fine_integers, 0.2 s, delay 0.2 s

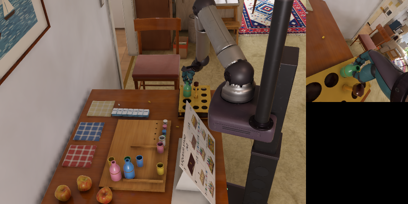R 399 -387 140, 0 0 -100, 78 -62 0, 15, tips 15 32 124, 23 63 125, 6 62 125, -10 43 56, -22 42 51. Base. Camera -72 1106 1200, 34 -72 -61, -92 -38 -7
39900,-38709,13993,-28249,-13659,16,1470,1459,3244,12360,2326,6278,12489,610,6151,12468,-1048,4272,5577,-2192,4167,5131,0,0,0

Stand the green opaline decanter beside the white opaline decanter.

39942,-38597,12977,-28259,-13651,12,0,1566,4781,11849,2173,5303,12183,567,5353,12150,-1074,4303,5530,-2112,4076,5203,6,2,1
